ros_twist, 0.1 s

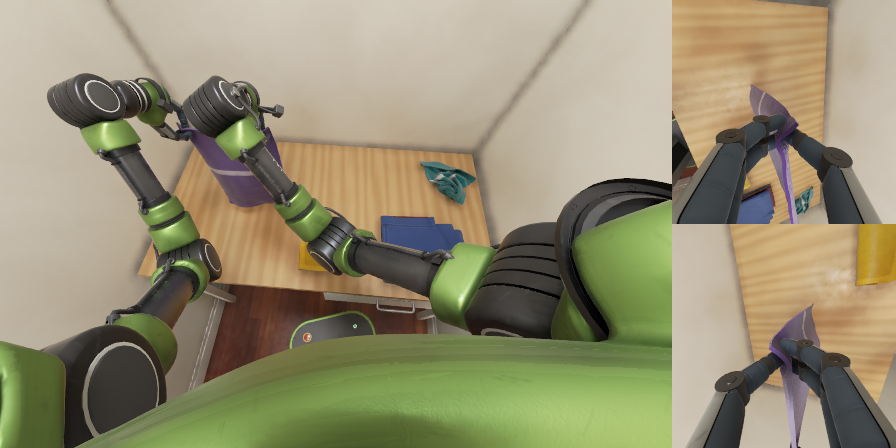R 621 75 1250, 32 -9 -94, -91 24 -34, 0, tips 0 -4 146, 12 4 146, -12 5 147. L 675 274 1250, 32 -9 -94, 84 -44 33, 0, tips 0 4 146, 12 -6 147, -12 -6 147. Base. Head -12 64. Camera 95 -11 1722, 43 -9 -90, -21 -98 0

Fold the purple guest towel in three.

right_twist: {linear: {x: 0.001, y: 0.009, z: -0.119}, angular: {x: 0.03, y: 0.17, z: -0.01}}
right_gripper: {position: 0.000}
right_thumb: {thumb_x: 0.000, thumb_y: 0.000, thumb_z: 0.000}
right_index: {index_x: 0.000, index_y: 0.000, index_z: 0.000}
right_middle: {middle_x: 0.000, middle_y: 0.000, middle_z: 0.000}
left_twist: {linear: {x: -0.005, y: 0.011, z: -0.114}, angular: {x: 0.02, y: 0.14, z: -0.01}}
left_gripper: {position: 0.000}
left_thumb: {thumb_x: 0.000, thumb_y: 0.000, thumb_z: 0.000}
left_index: {index_x: 0.000, index_y: 0.000, index_z: 0.000}
left_middle: {middle_x: 0.000, middle_y: 0.000, middle_z: 0.000}
cmd_vel: {linear: {x: 0.000, y: 0.000}, angular: {z: 0.00}}
head: {pan: 0.00, tilt: 0.00}
